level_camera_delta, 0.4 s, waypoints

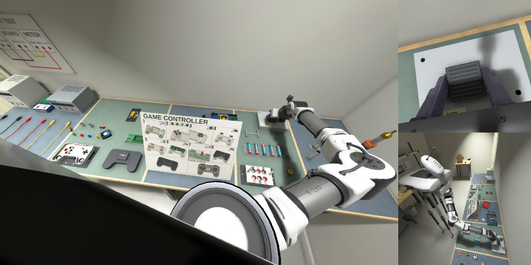R 457 606 564, 7 84 53, 99 0 -14, 51. Base. Head 21 54. Camera 659, 0 80 59, 100 0 0

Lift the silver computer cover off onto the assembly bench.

R500501500500500500515 B500500500
